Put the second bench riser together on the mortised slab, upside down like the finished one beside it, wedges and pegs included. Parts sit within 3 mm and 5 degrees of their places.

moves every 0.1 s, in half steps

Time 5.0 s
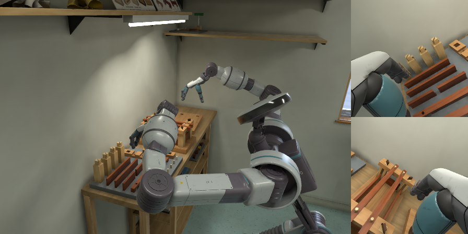C522 R535647703501600500405501533119t521486652i530630654m506630655e666631685 L467665555500600500595500468119t522514652i530370654m506370654e486644436

hold
B500499501
B501495504
B503490508
B504485513
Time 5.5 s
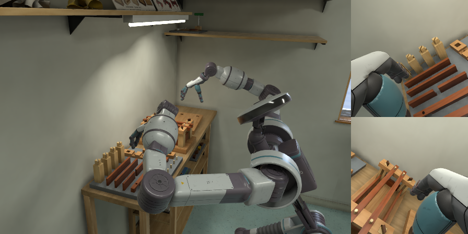C522 R533647703501600500405501532119t521486652i530630654m506630655e665631687 L467665555500600500595500469119t522514652i530370654m506370654e487644437

B506480517
B507475521
B508471523
B509468526
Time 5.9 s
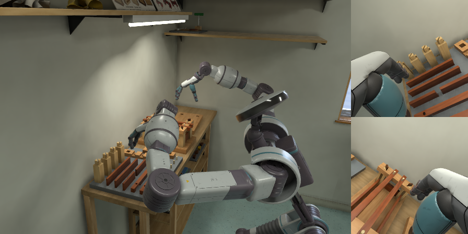C522 R523647707501600500404501526119t521486652i530630654m506630655e655631699 L465665555500600500597500475119t522514652i530370654m506370654e492644438

B510466529
B510464531
B511462532
B511461532
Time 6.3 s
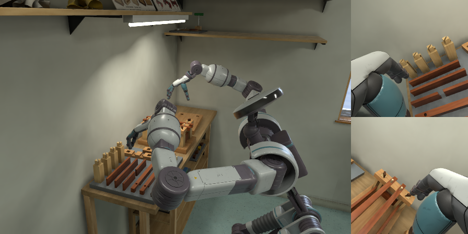C522 R510647711501600500402501519119t521486652i530630654m506630655e640631715 L463665556500600500598500482119t522514652i530370654m506370654e500644441

B511461533
B511462532
B511464531
B510466529
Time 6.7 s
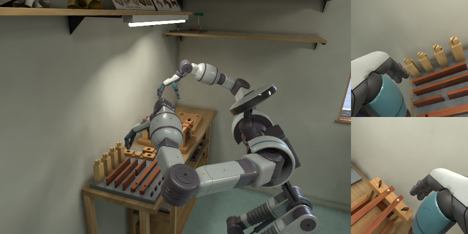C522 R491647716501600500400501509119t521486652i530630654m506630655e622631731 L461665556500600500600500492119t522514652i530370654m506370654e508644445

B509468527
B508471524
B507475521
B506479518
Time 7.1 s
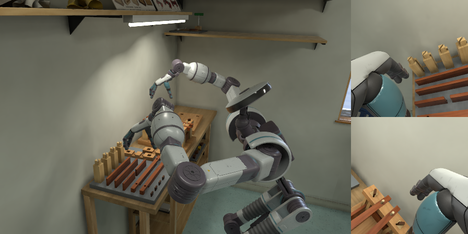C522 R477647718501600500400501502119t521486652i530630654m506630655e607631742 L459665556500600500600500500119t522514652i530370654m506370654e514644449

B504484514
B503489509
B502494505
hold
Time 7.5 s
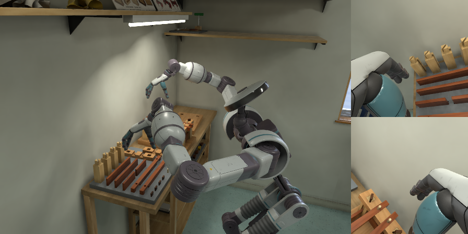C522 R472647718501600500400501499119t521486652i530630654m506630655e601631746 L458665556500600500600500503119t522514652i530370654m506370654e516644451

hold
hold
hold
hold
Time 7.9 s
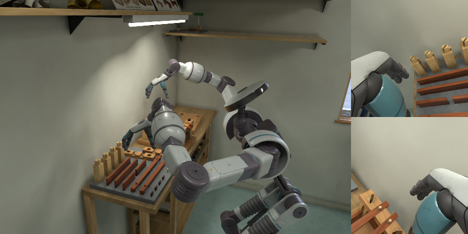C522 R472647718501600500400501499119t521486652i530630654m506630655e601631746 L458665556500600500600500503119t522514652i530370654m506370654e516644451

hold
hold
hold
Re501498502 L500502500e502496499
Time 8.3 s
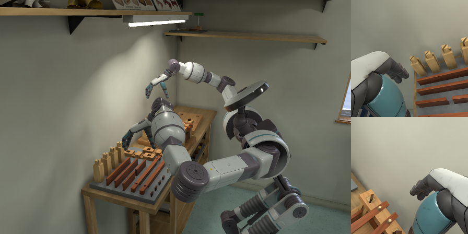C522 R471647718501600500400501498119t521486652i530630654m506630655e601631746 L458665556500600500600500503119t522514652i530370654m506370654e516644451

R500502500 Le500496500
Re501496502 Le504492498
Re501494502 Le503492496
Re502492504 Le505486496
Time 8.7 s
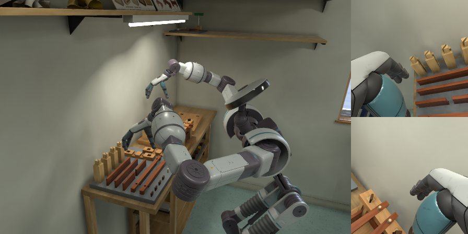C522 R471647718501600500400501499119t521486652i530630654m506630655e601631747 L458665556500600500600500503119t522514652i530370654m506370654e517642450

Re502492504 Le505486496
Re502494504 Le505486496
R500504500e502494504 L500504500e505486497
Re503492505 Le507482497
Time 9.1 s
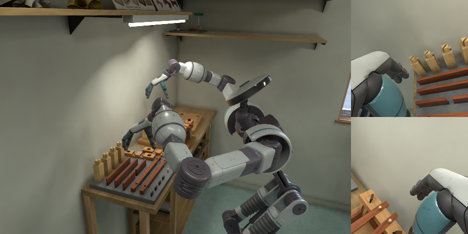C522 R471647718501600500400501498119t521486652i530630654m506630655e602629747 L458665556500600499600500503119t522514652i530370654m506370654e518639450

Re503490505 Le507480497
Re502490504 Le509478496
R500504500e502492504 Le507480497
Re502492504 Le507480497
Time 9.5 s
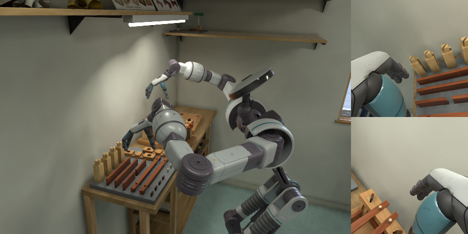C522 R471647718501600500400501498119t521486652i530630654m506630655e602627748 L458665556500600499600500503119t522514652i530370654m506370654e519635449

Re502490504 Le507478497
Re502490504 Le507480497
R500502500e502488504 Le508478498
Re504486503 Le510472498
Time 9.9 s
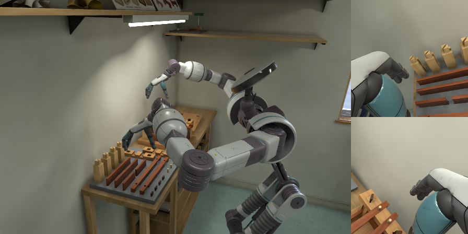C522 R471647718501600500400501498119t521486652i530630654m506630655e603625749 L458665556500600499600500503119t522514652i530370654m506370654e521630449

Re504484503 Le510474498
Re504480503 Le511476499
Re507468501 Le513470498
Re509458500 Le513468500
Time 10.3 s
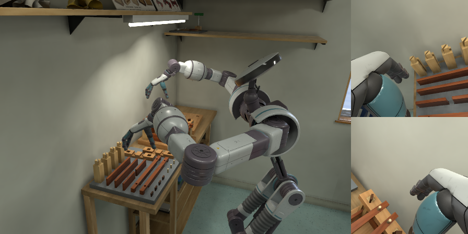C522 R471648718501600500400501498119t521486652i530630654m506630655e604620749 L458665556500600499600500503119t522514652i530370654m506370654e523624448

Re511446499 Le513468500
R500498500e513436498 Le514468502
Re512428497 Le516468501
R500498500e510434498 L500500500e514470502
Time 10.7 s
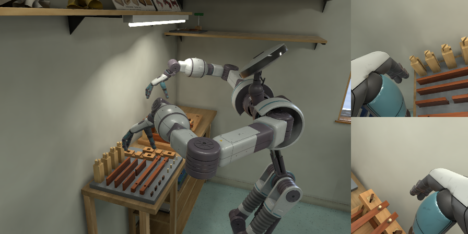C522 R471647718501600500400501498119t521486652i530630654m506630655e607607749 L458665556500600499600500503119t522514652i530370654m506370654e526618449

Re507446497 Le512476503
Re504460498 Le510482502
R498496501e504466498 L501496502e510484502
Re503472496 L500494500e507486501
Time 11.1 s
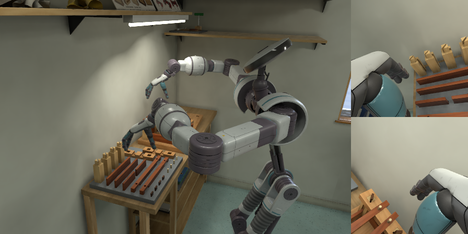C522 R471647718501600500400501498119t521486652i530630654m506630655e608597748 L458665556500600499600500503119t522514652i530370654m506370654e528613449

R500496500 Le505488502
R500496500
hold
hold
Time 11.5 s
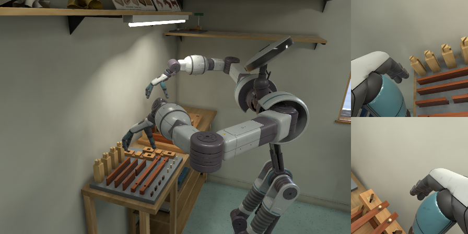C522 R472647718501600500400501498119t521486652i530630654m506630655e608593748 L458666556500600499600500503119t522514652i530370654m506370654e529612450

R500498500
hold
hold
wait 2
R502500499
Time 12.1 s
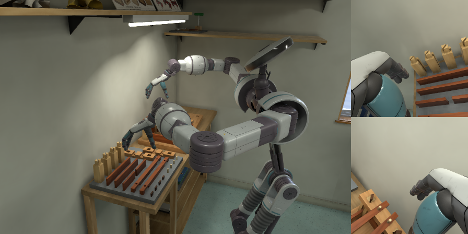C522 R472647718501600500400501498119t521486652i530630654m506630655e608594748 L458665556500600499600500503119t522514652i530370654m506370654e529612449

R502502499
R504504498500498500500
R505504497e505508502
R508506494500496500500e503506501
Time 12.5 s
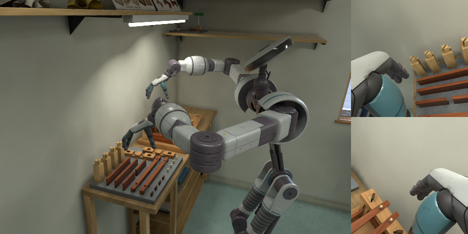C522 R472648717501600500400501497119t521486652i530630654m506630655e608595748 L458665556500600499600500503119t522514652i530370654m506370654e529612449

R509508491500496500500e503508501
R510512489499494498500e508514503
R510512489499494498500e504522503
R509512487500494500500e508522503
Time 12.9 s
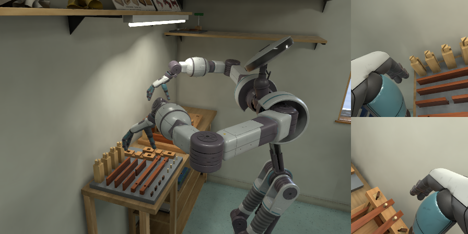C522 R474650715501600500400501494119t521486652i530630654m506630655e610598749 L458665556500600499600500503119t522514652i530370654m506370654e529612449

R509514482498492501500e508522503
R509516478498492501500e505522502
R510514475499490498500e499526503
R510518471499490498500e498528501
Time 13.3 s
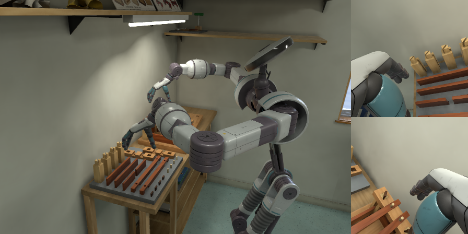C522 R476653711501600499401501488119t521486652i530630654m506630655e610603749 L458665556500600499600500503119t522514652i530370654m506370654e529612449

R509518467498488501500e496528502
R507516463498486501500e496534502 Le500502500
R507518459500486500500
R506520453500486500500
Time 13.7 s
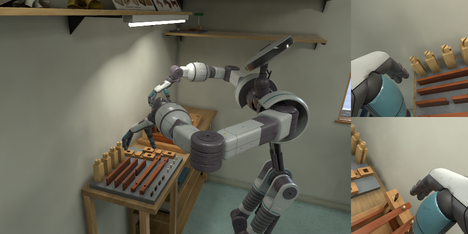C522 R478658704501600499402501479119t521486652i530630654m506630655e609610750 L458666556500600499600500503119t522514652i530370654m506370654e529612450

R503508450499484503500e490526498
R503510445498482501500e484528499 Le498502501
R502512444500482500500e479528497
R500506436501480502500
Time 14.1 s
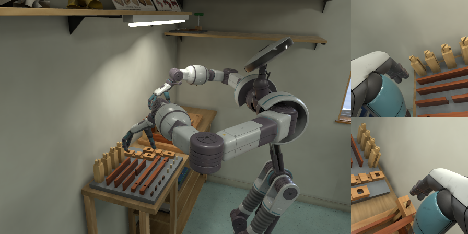C522 R479659694500600499405500468119t521486652i530630654m506630655e607615749 L458665556500600499600500503119t522514652i530370654m506370654e529612449

R502512426501478502500
R502518430501478502500e469528495
R499500436502478504500e471514496
R500498436502478504500e468514493 L500498500
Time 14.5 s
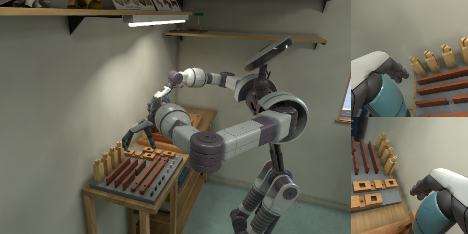C522 R479662680499600500411499454119t521486652i530630654m506630655e601621748 L458666556500600499600500503119t522514652i530370654m506370654e529613450

R502494435503480505500e467516491
R505498436504480503500e465512492
R506500437504480503500e465512492
R502492439504480505500e464508490
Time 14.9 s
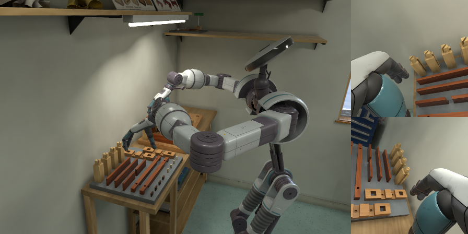C522 R480660667496600502419498441119t521486652i530630654m506630655e594624747 L458665556500600499600500503119t522514652i530370654m506370654e529612450

R503496441504480505500e467506491
R505492445504480505500e470500492
R506494448504482503500e470500492
R506492453504482505500e472498491
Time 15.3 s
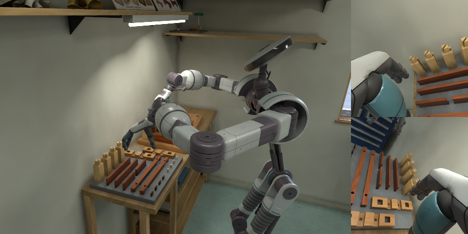C522 R481659655492600505428498430119t521486652i530630654m506630655e587625745 L458665556500600499600500503119t522514652i530370654m506370654e529612450

R505492455504484505500e472498491
R505494460504486505500e474496492
R507494463504488503500e477496493
R505492469504488503500e479494492
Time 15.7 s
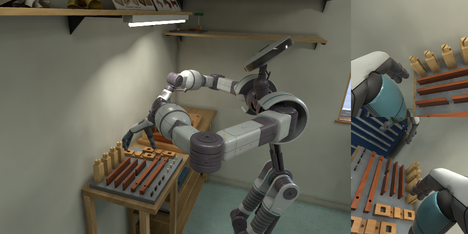C522 R482658647489599507436498423119t521486652i530630654m506630655e581624743 L458665556500600499600500503119t522514652i530370654m506370654e529613450

R506494475504490503500e480494492
R506496480504490503500e483496492
R505498482503492501500e487496495
R502496486503494501500e489496496
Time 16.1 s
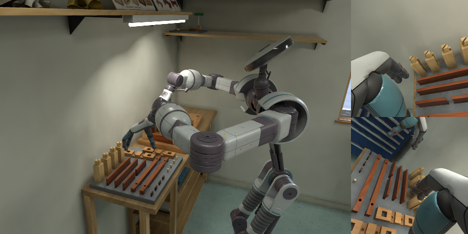C522 R483657643486599509441500419119t521486652i530630654m506630655e578623742 L458665556500600499600500503119t522514652i530370654m506370654e529612450

R502498490e492496497
R501500493
R501500497
R500498500
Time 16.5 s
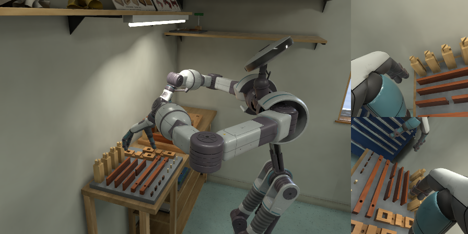C522 R483657641486599510443500418119t521486652i530630654m506630655e577623741 L458665556500600499600500503119t522514652i530370654m506370654e529612449

hold
hold
R466516485502494504500t500501501i500499501m500498500 L520500462
R432534468503490505500t500505501i500495501m500495500 L540500421e560496431
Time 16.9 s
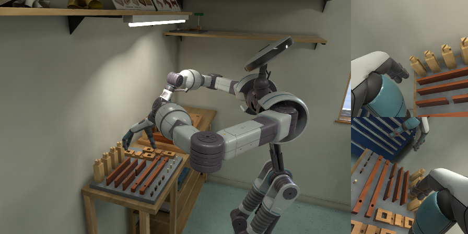C522 R481657641485598510443500418119t521486652i530629654m506630654e575624741 L459665554500600499600500502119t522514652i530370654m506370654e530612448

R415544456504488505500t500508501i500492501m500492500 L549502397e580496413
R414540454505490506500t500511501i500491500m500490500 L549500397e587498417
R416540458506490508500t500512501i500495499m500489500 L550500401e591500421
R416540462504488509500i500497498m500489500 L550498405e596498426
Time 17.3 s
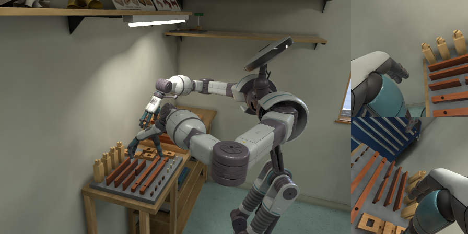C522 R463666632481597511450500413099t521498655i530616656m506618654e559631732 L469665533499600500600501503119t522514652i530370654m506370654e548612430

R417542464503488507500i500496499m500489500 L550502405e598500431
R416542462503488507500t500501498i500493499m500489500 L549500404e602500436
R417540460504490509500t500505499i500491500m500489500 L549500402e609500440
R419540459504490509500t500508500i500490500m500489500 L550502401e612500447
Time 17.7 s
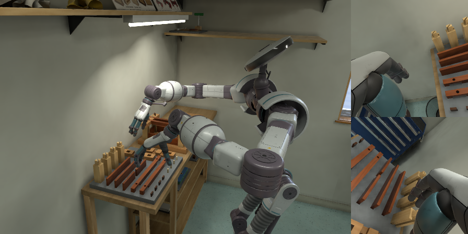C522 R446675624475596512458500409082t522504653i530609655m506604654e546637721 L480665514500600500600500503119t522514652i530370654m506370654e570612417

R422538462503490507500t500510500i500489500m500489500 L551500403e616498451
R426538466503490507500t500511500i500489500m500495500 L552500404
R427536468502490508500t500510500i500495500m500495500 L550500405
R433534470502492508500t500510500i500495500 L546500410
